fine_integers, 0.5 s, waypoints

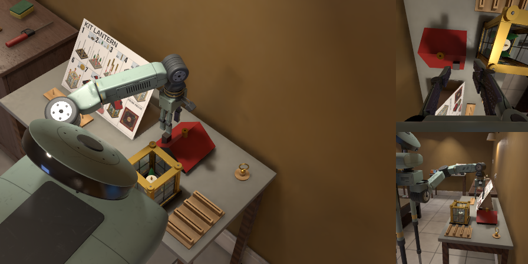R 681 125 212, 0 0 -100, -100 6 0, 48. Base. Camera -302 -489 1504, 58 30 -75, 54 -84 8
68102,12525,21243,-21466,22908,27,4819,0,0,0

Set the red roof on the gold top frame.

71243,11817,20356,-27881,14456,24,4820,-1,12,1
